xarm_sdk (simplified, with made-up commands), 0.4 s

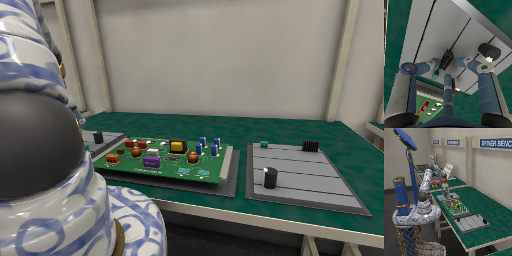R 260 460 69, 0 0 -100, 93 37 0, 37, tips 0 -26 146, 23 13 147, -24 13 146. Base. Camera 10 -267 299, 75 58 -33, 60 -80 -4
arm.set_servo_cartesian([259.9, 460.2, 68.5, -180.0, -0.1, 111.5])
arm.set_gripper_position(224)
arm.move_thumb(0.0, -26.5, 146.5)
arm.move_index(23.0, 13.4, 146.5)
arm.move_middle(-23.5, 13.3, 146.5)
base.move(0.0, 0.0, 0.0)

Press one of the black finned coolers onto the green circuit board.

arm.set_servo_cartesian([259.9, 460.5, 59.2, -180.0, -0.1, 111.5])
arm.set_gripper_position(225)
arm.move_thumb(0.0, -26.7, 146.6)
arm.move_index(23.3, 13.6, 146.3)
arm.move_middle(-23.4, 13.3, 146.5)
base.move(-0.1, -0.1, 0.0)
